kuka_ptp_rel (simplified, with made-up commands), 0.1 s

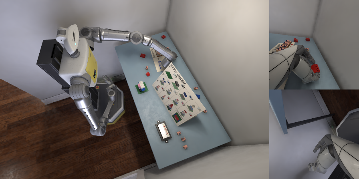R joints 6 36 -74 108 -76 33 -125, 141 90 719, -55 76 34, 21 52 -83, 26, tips 14 21 134, 16 81 135, 7 47 80, -11 44 71. L joints 89 16 -119 35 -109 77 -7, 842 226 794, 69 24 -68, 33 -95 0, 22, tips 14 -24 134, 16 -77 135, 7 -47 80, -11 -43 71. Torso joints 622. Base. Camera 472 -629 1959, -3 41 -91, 100 -4 -5

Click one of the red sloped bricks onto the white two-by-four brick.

R: GRIP(26.0)
